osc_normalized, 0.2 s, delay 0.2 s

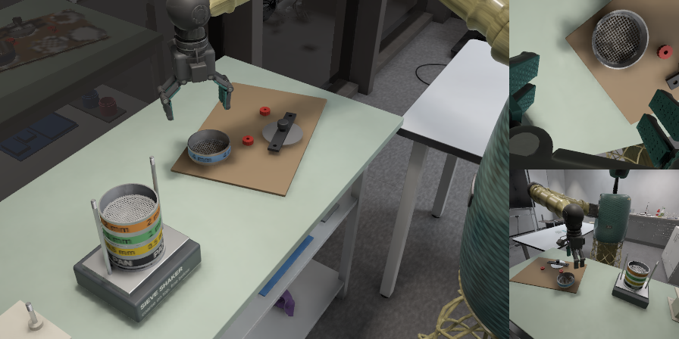R 772 -124 175, -1 0 -100, -75 -66 1, 112. Base. Camera 274 795 860, 28 -72 -64, -93 -37 1

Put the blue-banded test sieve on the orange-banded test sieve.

[0.012, -0.123, -0.224, 0.000, 0.000, 0.000, -1.00, 0.000, 0.000, 0.000]
